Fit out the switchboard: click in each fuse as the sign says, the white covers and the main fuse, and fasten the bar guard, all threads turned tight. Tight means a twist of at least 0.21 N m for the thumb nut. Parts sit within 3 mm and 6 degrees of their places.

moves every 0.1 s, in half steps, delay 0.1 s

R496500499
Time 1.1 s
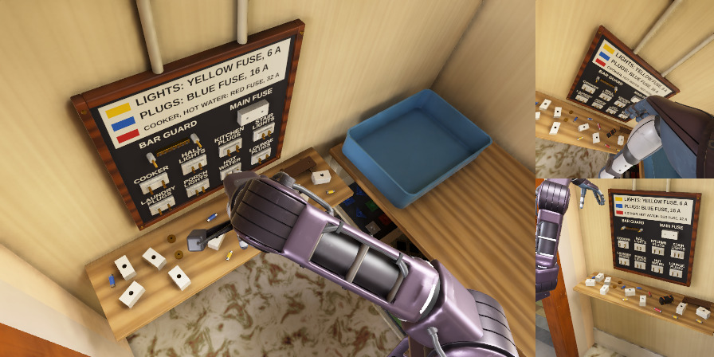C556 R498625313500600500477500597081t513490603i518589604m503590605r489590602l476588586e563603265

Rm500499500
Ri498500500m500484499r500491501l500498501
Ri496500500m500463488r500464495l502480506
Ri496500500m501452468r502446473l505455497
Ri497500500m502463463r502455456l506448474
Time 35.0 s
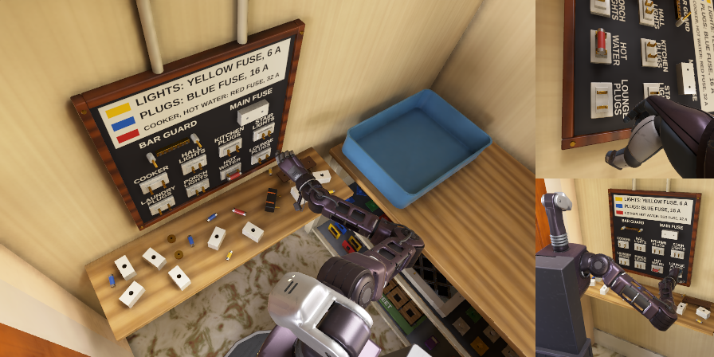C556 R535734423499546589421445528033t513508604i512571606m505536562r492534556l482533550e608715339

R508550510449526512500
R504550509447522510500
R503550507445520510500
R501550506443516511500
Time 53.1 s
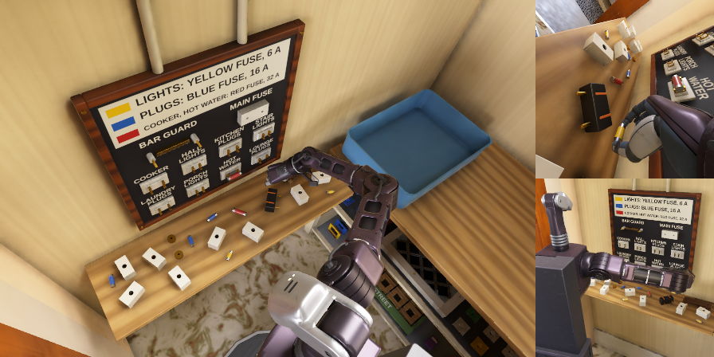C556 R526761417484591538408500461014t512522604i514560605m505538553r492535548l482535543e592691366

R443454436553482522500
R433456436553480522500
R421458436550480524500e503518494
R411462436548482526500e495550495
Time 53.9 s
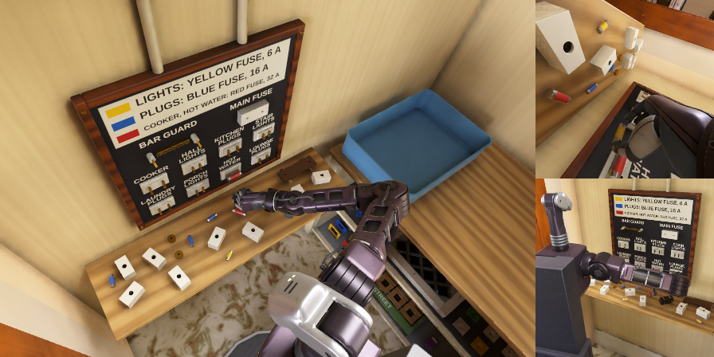C556 R496743392449535578418506444014t512522604i514560605m505537552r492535547l482535543e596696362

R406484449532500533500e442624462
R427490467524502525500
R456496487511500514500t507536482i506462481r499501500
R479498502
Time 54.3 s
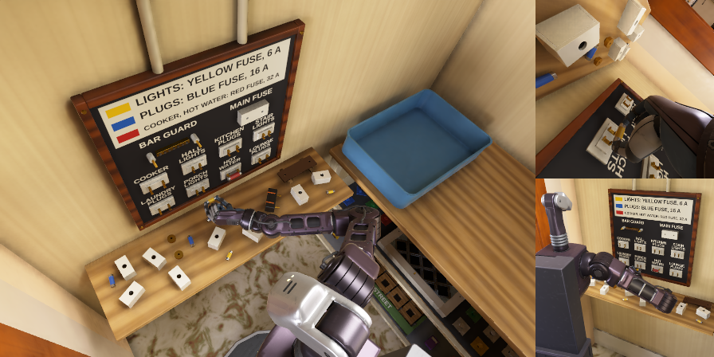C556 R476739382444503583417500444014t512522604i514560605m505537552r492535547l482535543e585720356

hold
hold
hold
hold
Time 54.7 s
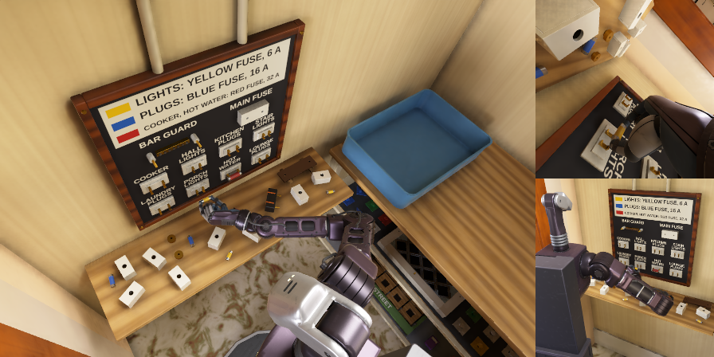C556 R474738383443500582418499443014t516522604i512560605m505537552r491536547l482535543e583723355

hold
R496500501t501536482
R493500507
R489500512502500498500
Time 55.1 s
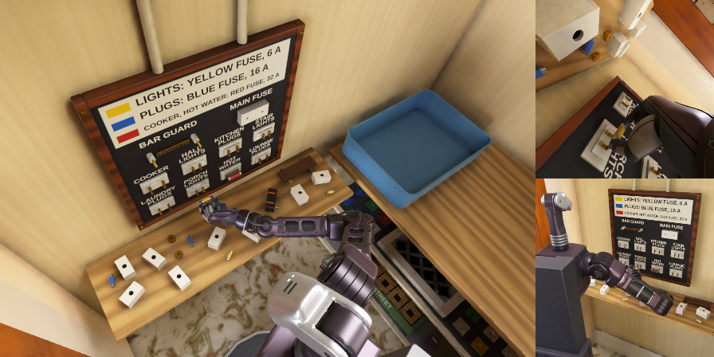C556 R473738383443500582418499443014t516522604i512560605m505537552r491536547l482535543e582723355

R487500516
R487500516
R487500514
R489500512
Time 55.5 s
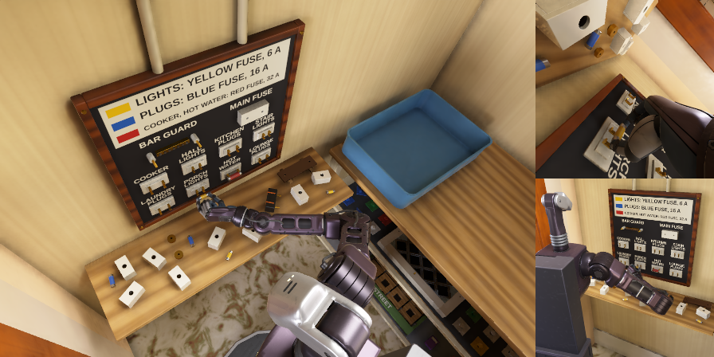C556 R471739386443500582418500443014t515522604i512560605m505537552r491536547l482535543e580724356

R492500511
R492498509t501536482
R492498509
R491498513
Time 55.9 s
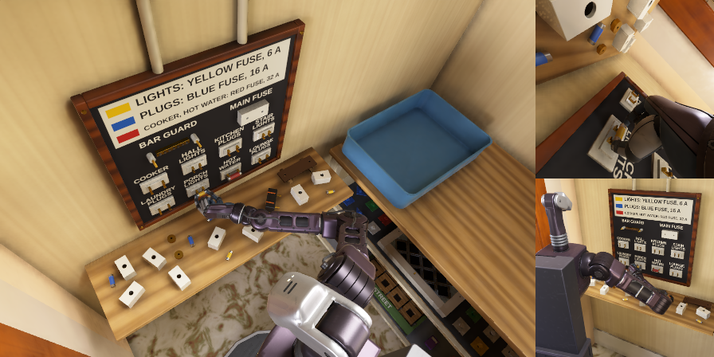C556 R470739389443500582418500443014t513522604i512560605m505537552r491536547l482535543e578725356

R491498515
R489498514
R489498516
hold
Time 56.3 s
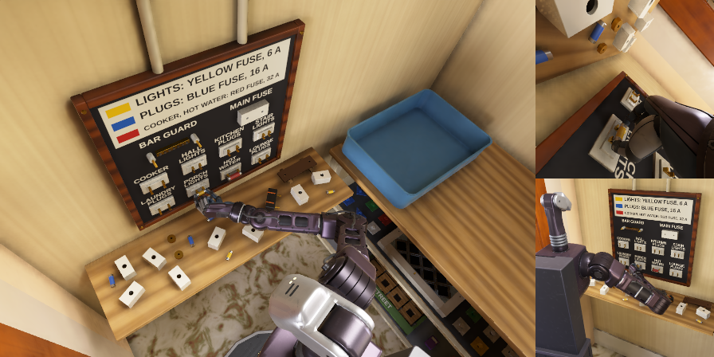C556 R469739389443500582418500443014t512523604i512560605m505537552r491536547l482535543e577725356

hold
hold
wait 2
R495498505t501519494i503479494
R498498502t500501500i500499500
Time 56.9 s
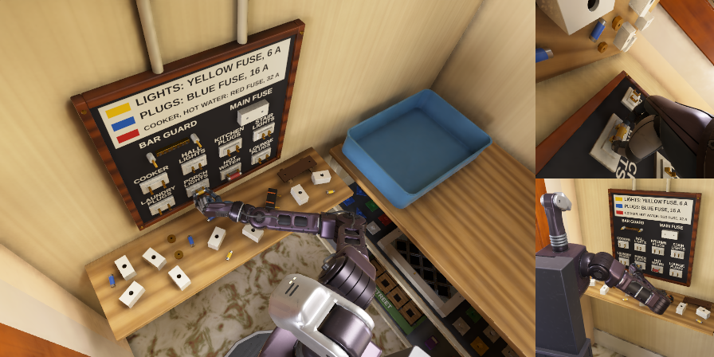C556 R469739390443500582418500443014t512523604i512560605m505537552r491536547l482535543e577725356

R500498500t500498500i500502500
R503498496t500496500i500504500
R507498487t500487500i500510500m500499502r500500501l500500501
R512498478t500474500i501524500m500500505r500500503l501498502
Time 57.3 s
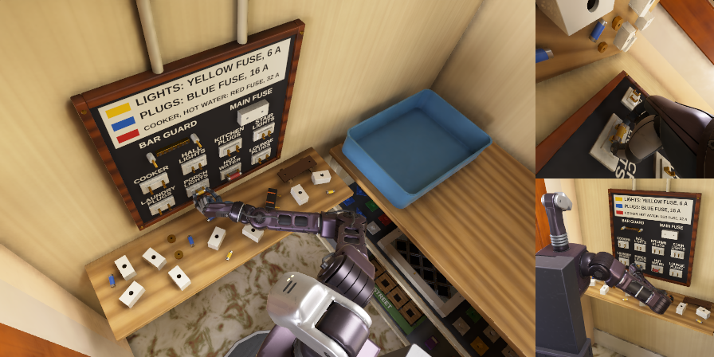C556 R469739389443500582418500443019t512519604i512564605m505537552r491536547l482535543e578725356

R519502473494502499500t501478500i501520500m500500506r500499504l500498504
R524504472488506500500t501487500i501510500m500501506r501497504l500499503
R527510479480514498500i500499500m500500505r500498504l500500502
R527514487470520496500i500498500r500499504l501500501
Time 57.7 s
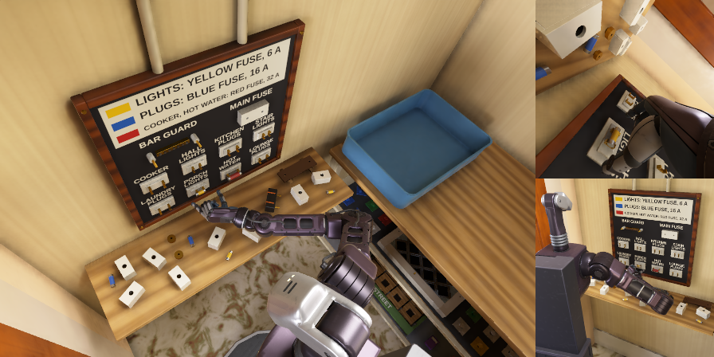C556 R474740385446505584416497446051t513496605i513583606m505537559r492534552l482533546e581723356

R527518499460526496500m500499502l501500501
R527522507454530495500l500500501
R528526514450532494500m500500501r500500501l500500501
R528526516448534494500l500500501
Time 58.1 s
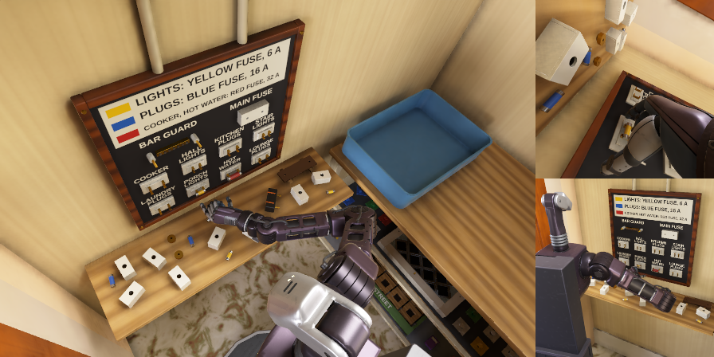C556 R480745385463532587407487465050t513496605i513582606m505536562r491534555l482533548e583719358

R526526515448534496500l500500501
R528526516448534494500l500500501
R527524518450534494500l500500501
R527526518450534494500
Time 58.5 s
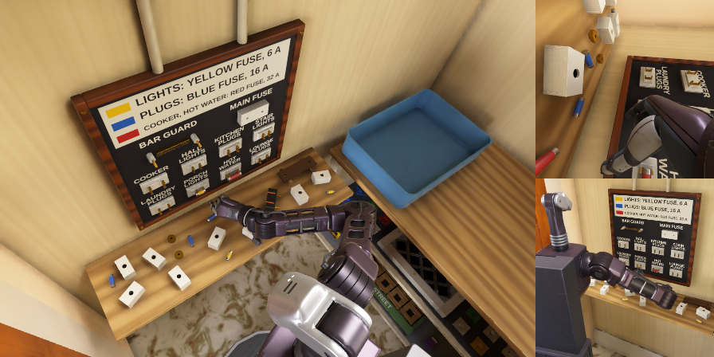C556 R487751388485563576402483494050t513496605i513582606m505537562r491534555l482533549e583717360

R527526519448534496500l501500501e495478517
R527526519448532496500
R527526519450532496500
R527528518452532495500
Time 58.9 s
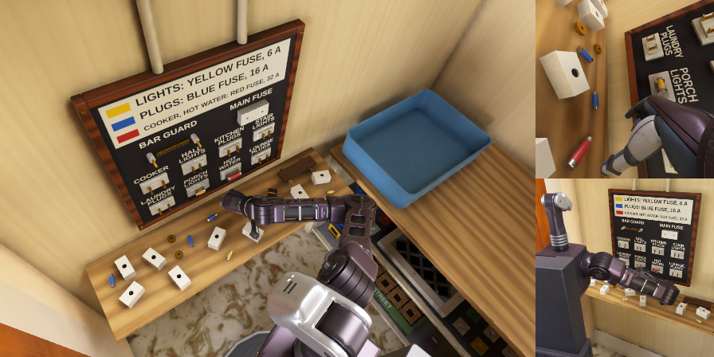C556 R493758392502587549403489523050t513496605i513582606m505537562r492534555l482533550e581713363

R522528514460526496500
R515528509472518497500
R507524503
R502516500496502499500
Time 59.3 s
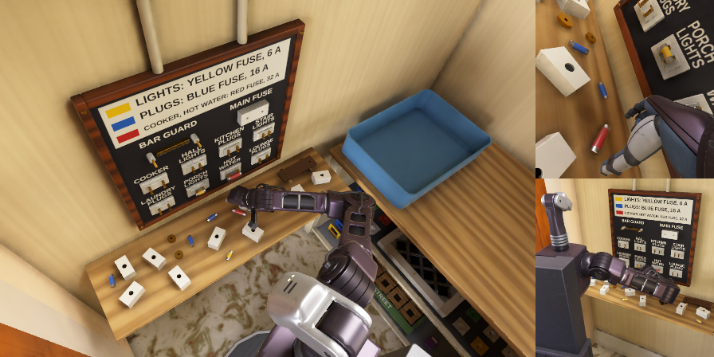C556 R498764394511596525409500541050t513496605i513582606m505537562r492534555l482533550e580711364

R498508498
R498502498
hold
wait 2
R499506496500496500500t499504500i500496500
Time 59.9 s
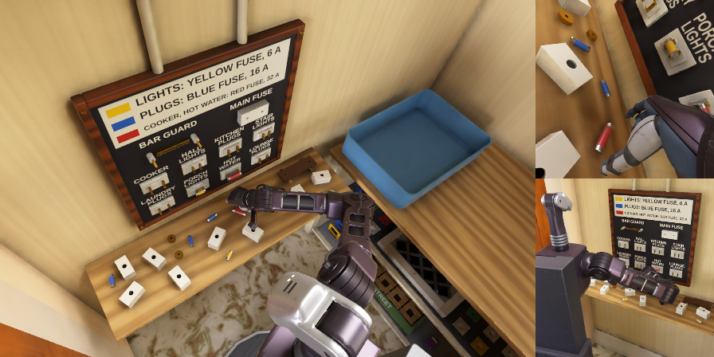C556 R498766394511597524409500541050t513496605i513582606m505537562r492534555l482533550e580712364

R500516492500490500500
R500524490500486500500t500504500i500496500
R502526492500488500500t500503500i500496500
R501524496500492500500t500503500i500496500
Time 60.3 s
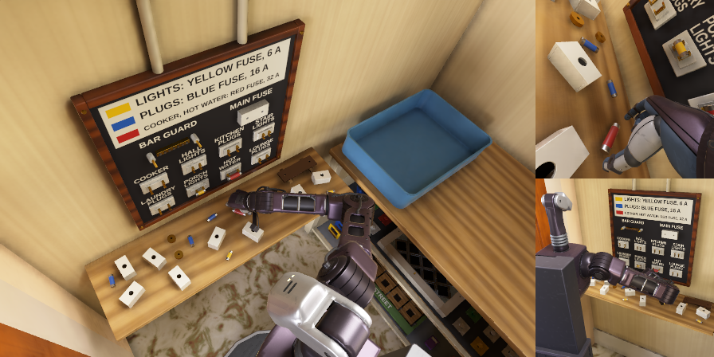C556 R498769393509597524406500534044t513501605i513577606m505537562r492534555l482533550e580713364

R500522500t500503500i500496500
R500516502t500503500i500496500
R500508502t500503500i500496500
Rt500503500i500496500
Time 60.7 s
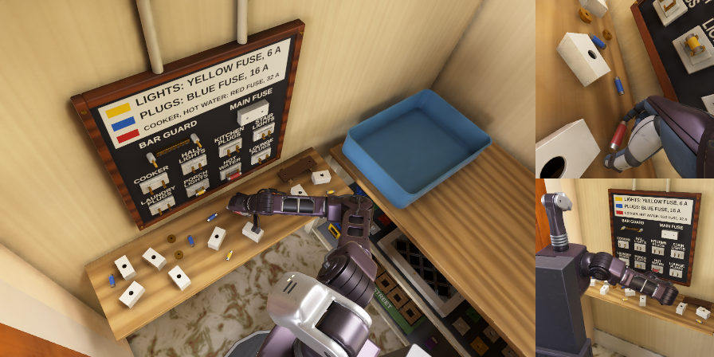C556 R498774393508597524405500532038t513504605i513572606m505537562r492534555l482533550e580714363

Rt500498500i500496500
Ri500496500
Ri500496500
Ri500495500
R500500498t500499500i500495500
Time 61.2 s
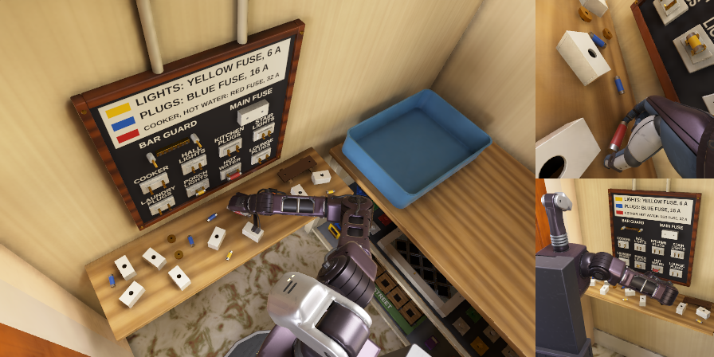C556 R498774393508597524405500532036t513503605i513567606m505537562r492534555l482533550e580714363

Ri500494500
Rt500499500i500494500
Rt500499500i500494500
Ri500498500
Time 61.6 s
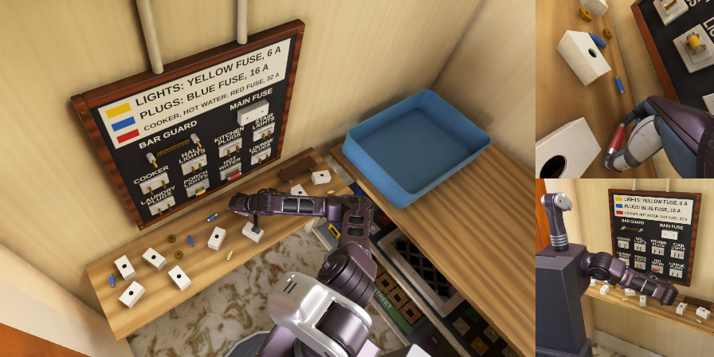C556 R498774393508597525405500532035t513502605i513561606m505537562r492534555l482533550e580714363

Rt501517500i502485496m500500499r500500499l500500499
Rt502534495i504472488m500500497r500500497l500500498
Rt503546489i506463479
Rm500500497l501500498
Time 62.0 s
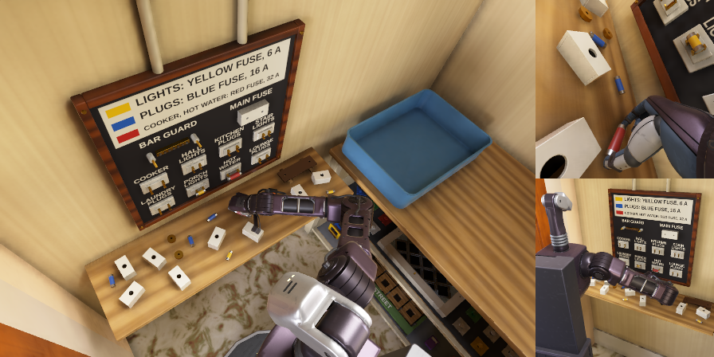C556 R498774393508597525405500532032t513503605i514558605m505537561r492534555l482533549e580714363

Rt505544488i504462479m500500497r500500498l501500498
Ri505463479r500500498
Rm500500497r500500498l500500498
hold
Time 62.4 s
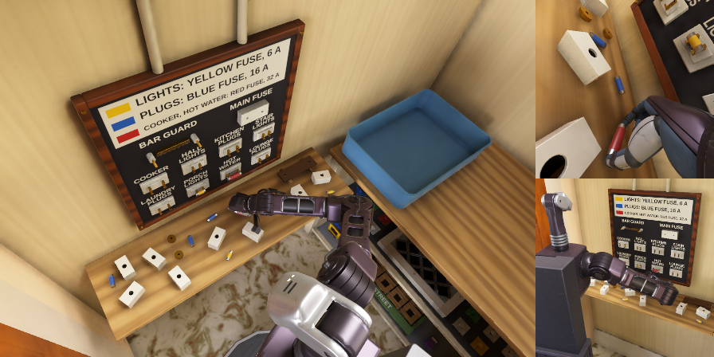C556 R498774393508597525405500532030t512505605i513559605m505537558r492533552l483533547e580714363

Rt503533494i505469487r500500498
Rt500511500i501488498m500500501r500501500
Rt499499500i500501500r500500501l500500501
Rt499497500i501503500
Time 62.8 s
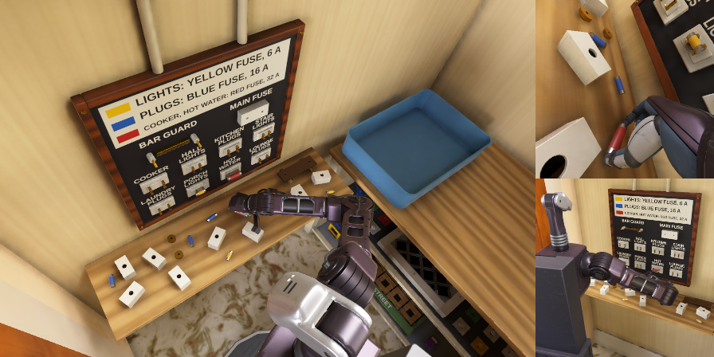C556 R498774393508597525405500532031t513505605i512559605m505537556r492533550l482533545e580714363

Rt500496500i501505500
Rt500487499i501521500m500500503r500500502l500500501
Rt500489499i500521500m500500504r500500503l501499502
Rt500496499i500516499m500500504r500501503
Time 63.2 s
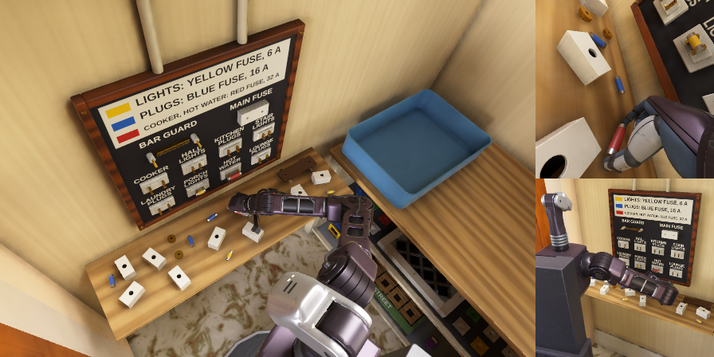C556 R498774393508597525405500532041t513499605i513567606m505537557r492533552l482533546e580714363

Rt500503500i500505499m500500503r500500502l500500501
Rl500500501
Rt500502500r500500501l500500501
hold
R498498498l500500501
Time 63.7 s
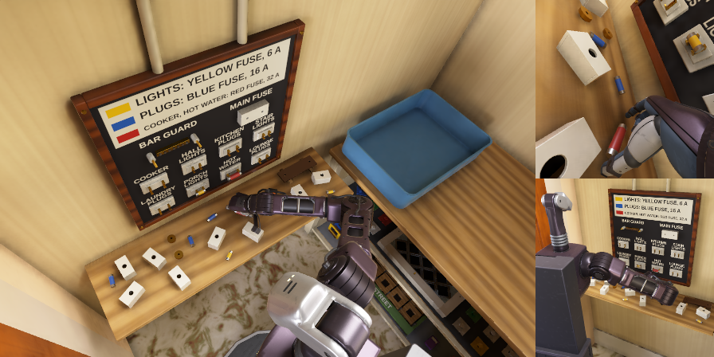C556 R498774393508597525405500532051t513496604i513583605m505537562r492534555l482532549e580714363

R498490498
R498478498
R500464500
R500458500
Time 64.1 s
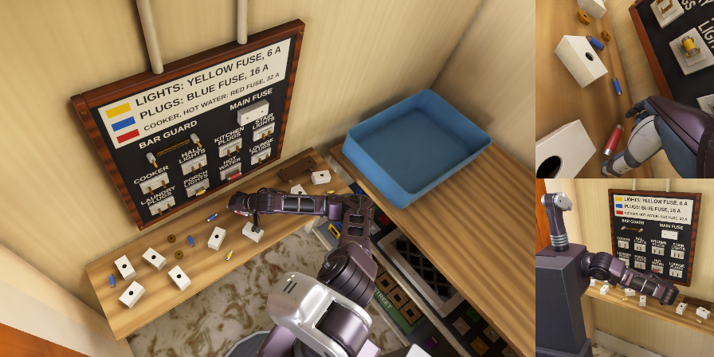C556 R498771393508597525405500532051t513496604i513583605m505537562r492534555l482532550e580713363

R498464498
R498478498
R498494498
R498504498
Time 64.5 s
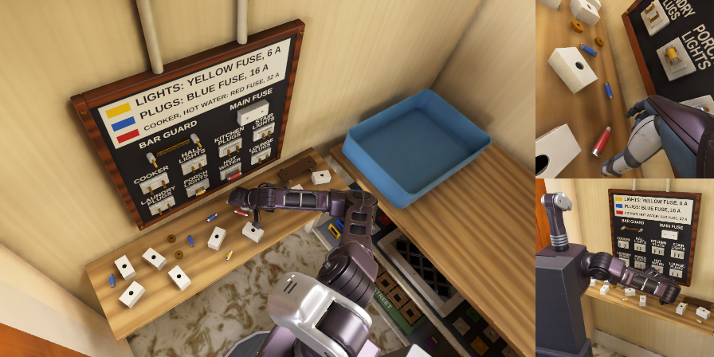C556 R498765393508597525405500532051t513496604i513583605m505537562r492534555l482532550e581710365

R498506498
hold
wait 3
R500502498t500506500i500494500
R503506496500498500500
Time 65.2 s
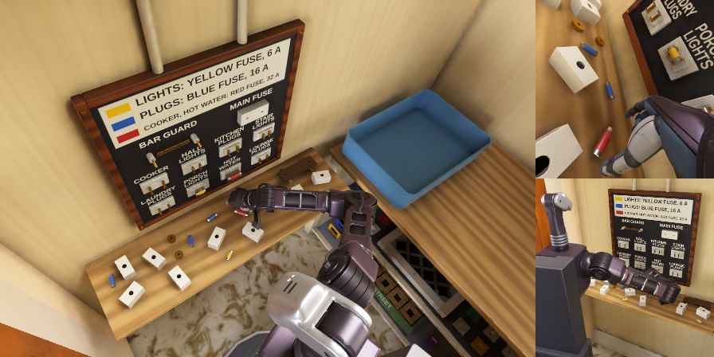C556 R498766393508597525405500532051t513496604i513583605m505537562r492534555l482532550e581711364

R505512495t500506500i500494500
R507516493500498498500t500506500i500494500
R507520493500498498500t500506500i500494500
R505522495500498500500i500494500
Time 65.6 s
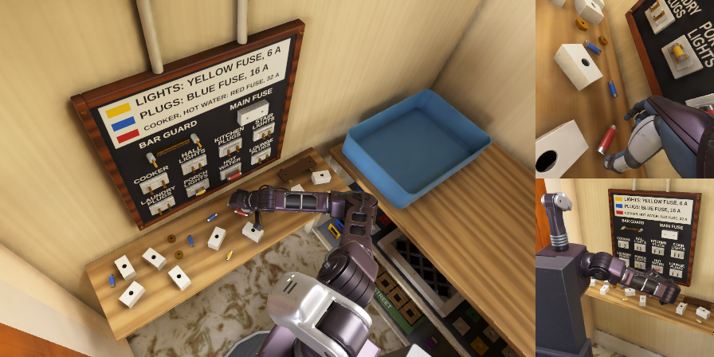C556 R499768393508597525405500531040t513503604i513575605m505537562r492534555l482532550e582711364

R504522499t500504500i500494500
R502520500t500503500i500495500
R502514502t500504500i500495500
R500508500t500504500i500498500
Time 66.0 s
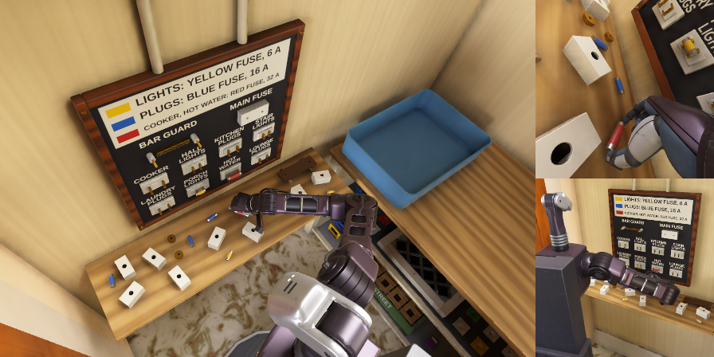C556 R500773393508597525405500530031t513508604i513568605m505537562r492534555l482532550e582712363

Rt500507500i500493500
Rt502523496i502477495m500500498r500500498l500501499
Rt503537489i504464487m500500497l501500498
Rt504540486i506461484r500500497
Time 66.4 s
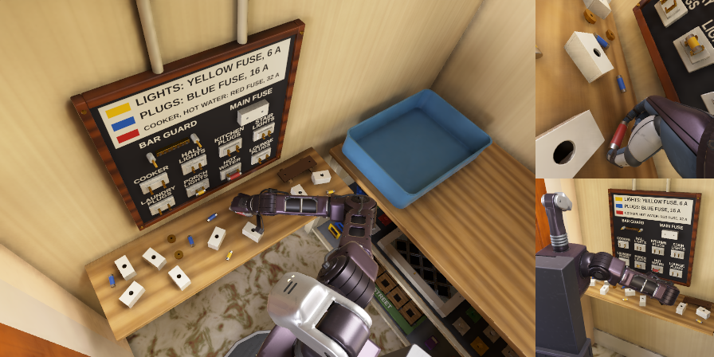C556 R500774393508597525405500530028t512510604i513566605m505537562r492534555l482532549e582713363

Rt504541485i505460483m500500497l501501498
Rm500500497r500500498l501500498
Rr500500498
Rm500500497r500500498l500500498
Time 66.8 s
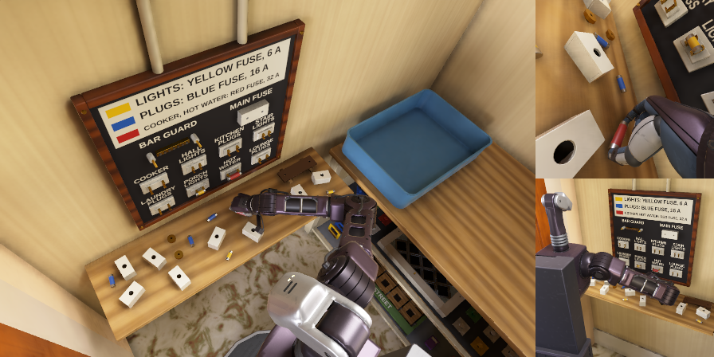C556 R500774393508597525405500530027t512512604i512566605m505537558r492534552l483533547e582713363

hold
Rm500500498r500500498l500500498
Rt505540485m500500498r500500498l500501498
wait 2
R500500500i506459483m500501499r499501499l500501499
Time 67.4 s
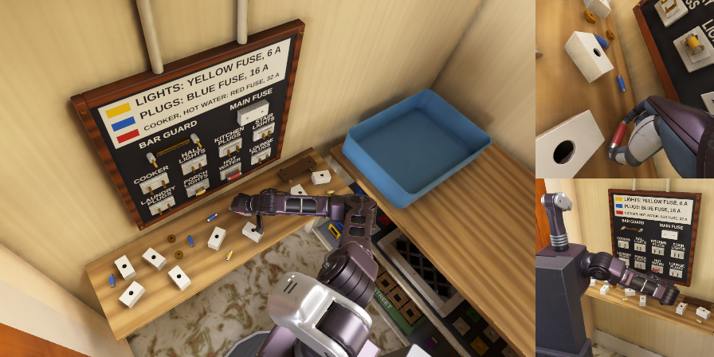C556 R500774393508597525405500530027t512512604i512566605m505537554r492534549l482534543e582713363

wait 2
R498502500
Rr500501499
hold
R498494498502498500500
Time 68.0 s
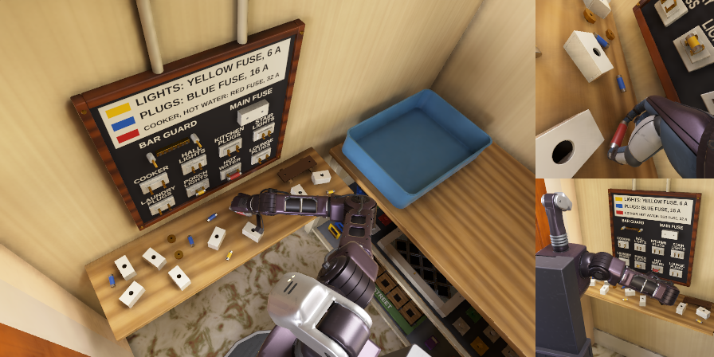C556 R500774393508597525405500530027t512512604i513566605m505538553r491535548l482535543e582713363

R498480498
R491460494506496501500
R480440486514492503500
R467428473526486503500
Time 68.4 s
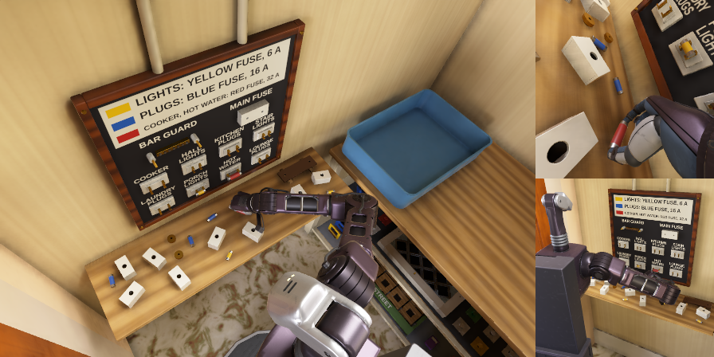C556 R499770393507596527404499529027t513512604i513566605m505538553r491535547l482535543e582711363

R452424464538478505500
R439422456547472507500
R434422452551470508500
R434422452553470508500
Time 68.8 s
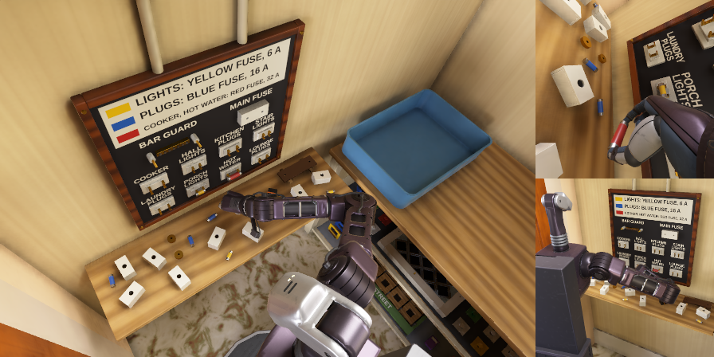C556 R490754387499587550401491513027t513512604i513566605m505538553r491535547l482535543e580712364

R434422452555468509500
R432422452555468509500
R432422452553468508500
R434424452553468508500e454508505
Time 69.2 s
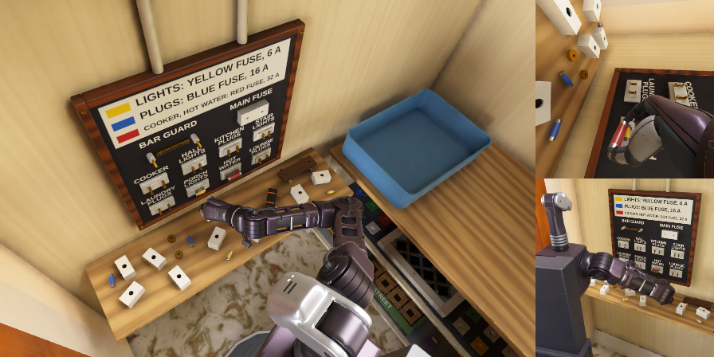C556 R476737378480561577402485486027t513512604i513566605m505538553r491535547l482535543e572718363

R435424455553468508500e454502507
R433424456555468509500e451498509
R433426456553468508500
R438434463547472507500
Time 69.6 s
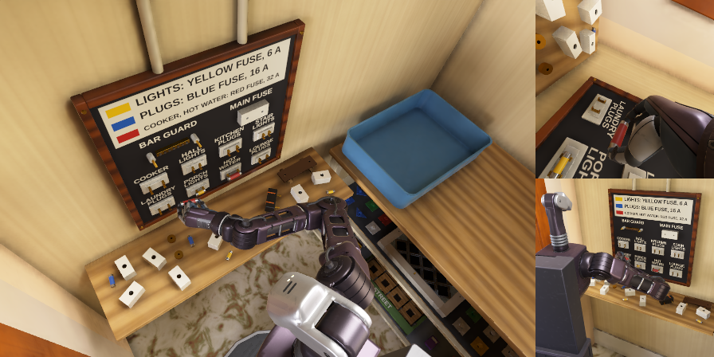C556 R461720370459527587409490460027t513512604i513566605m505538553r491535547l482535543e562719365

R448446476537478507500
R463464491526484505500
R479484502
R491496506
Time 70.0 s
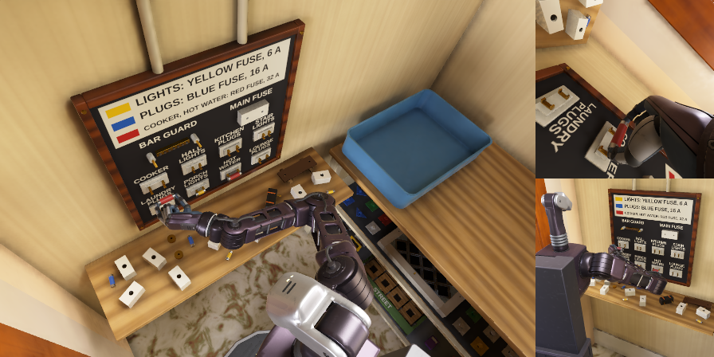C556 R450708364444501583417500444027t513512604i513566605m505538553r491535547l482535543e554717367

hold
hold
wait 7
R498498502500502500500
R493498507
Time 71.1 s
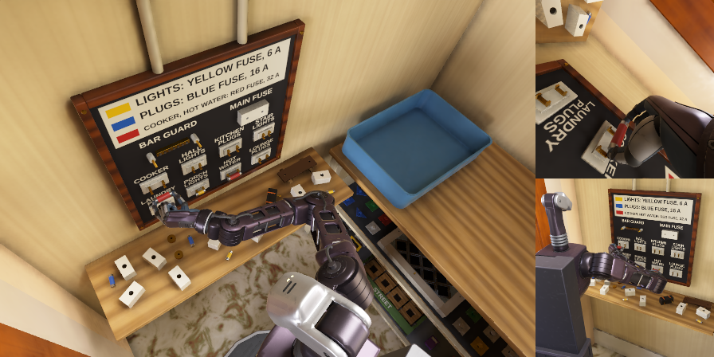C556 R449708366443500582418500443027t513512604i513566605m505538553r491535547l482535543e553716367

R487498514500504500500
R486498518500504502500
R487498516
R489498514500502500500
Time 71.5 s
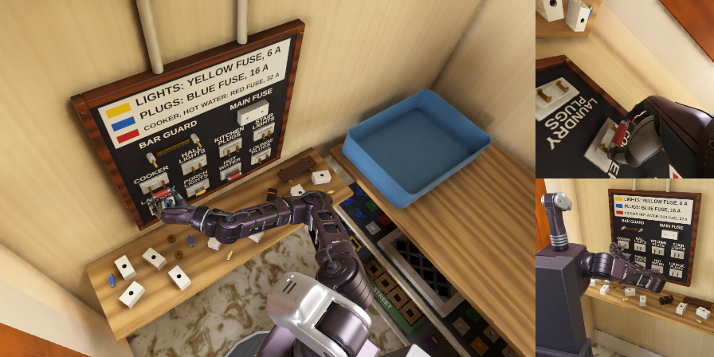C556 R447708369445500584416500445027t513512604i513566605m505538553r491535547l482535543e552716367

R489498512
R492498511
R489500512
R489500516
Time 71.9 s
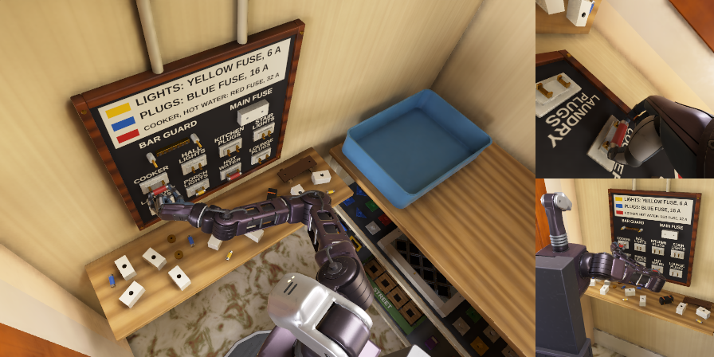C556 R445708371446500584416500446027t513512604i513566605m505538553r491535547l482535543e551716367

R488500518
R488500518
R489500514
hold
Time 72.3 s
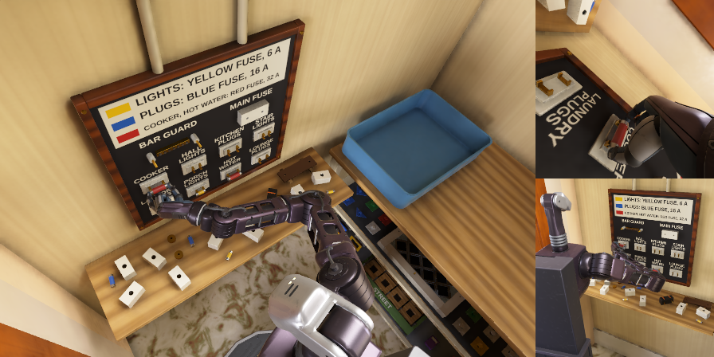C556 R444708372446500584416500446027t513512604i513566605m505538553r491535547l482535543e550716367

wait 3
R495500507t501522496i502477495
R495500503t499500500i500499500
R498500500t500498500i500502500
R501500496t500497499i500505500
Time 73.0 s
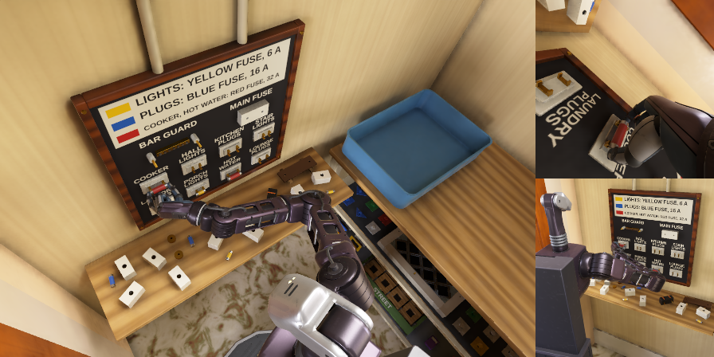C556 R444708372445500584416500445029t512511605i513566605m505538553r491535547l482535543e550716367

R507500487t500489499i500510500m500499502r500500501l500500501
R514500478t501489499i500512500m500499506r500498503l500499504
R522504472497498495500t501494500i500506500m500498506r500499505
R528512471492496488500i500499500m500499506
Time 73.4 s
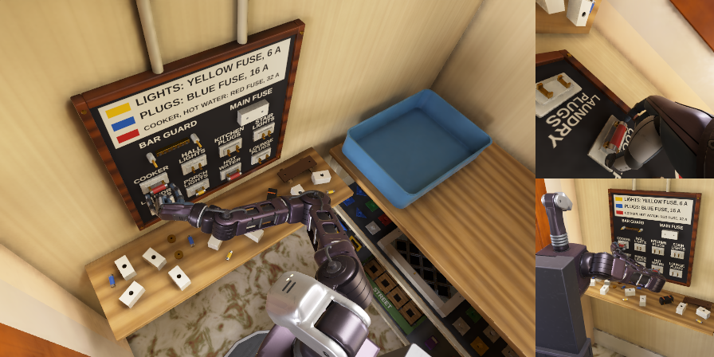C556 R446708370446500584416500446042t512502604i513576605m505537555r492535548l482534544e551716367

R531524477486494479500t500502501i500497500m500500504r500500502l501498503
R531534488479492471500m500501503r500500502l501499503
R533548496471490462500t500502500
R538560501466486455500t500501500r500500502
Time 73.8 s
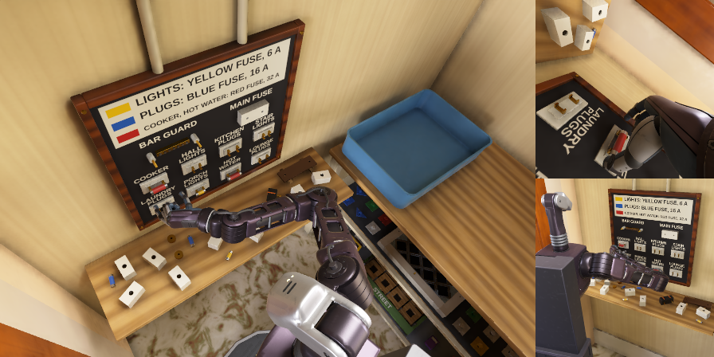C556 R452713366444516581418505442042t513502604i513576605m505536561r492534552l482532548e555712369

R545568501464482452500r500500502l500500501
R551574498462480454500
R559580491460480455500
R567582482457478457500r500500501
